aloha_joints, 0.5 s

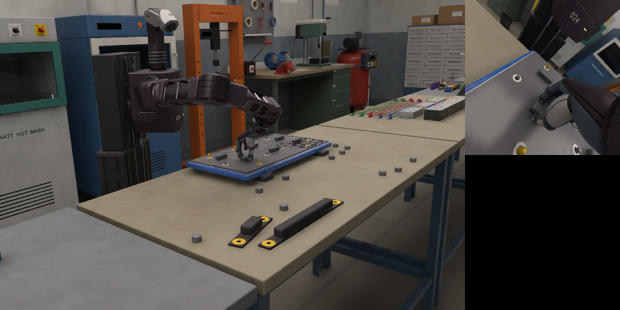R joints 100 37 -116 101 133 -74 -101, 382 -94 56, 0 -3 -100, -87 49 -1, 13, tips 13 25 104, 20 52 105, 6 51 105, -9 36 47, -18 35 43. Torso joints 628. Base. Camera 611 -1561 468, -18 95 -26, 98 18 -3
[1.751, 0.646, -2.017, 1.768, 2.314, -1.295, -1.761, 0.17, 0.013, 0.025, 0.104, 0.020, 0.052, 0.105, 0.006, 0.051, 0.105, -0.009, 0.036, 0.047, -0.018, 0.035, 0.043, 0.628, 0.000, 0.000, 0.000]

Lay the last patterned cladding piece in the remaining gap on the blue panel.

[1.745, 0.647, -2.019, 1.769, 2.308, -1.289, -1.761, 0.30, 0.013, 0.020, 0.104, 0.020, 0.057, 0.105, 0.006, 0.056, 0.105, -0.009, 0.036, 0.046, -0.018, 0.034, 0.043, 0.628, 0.000, 0.000, 0.000]
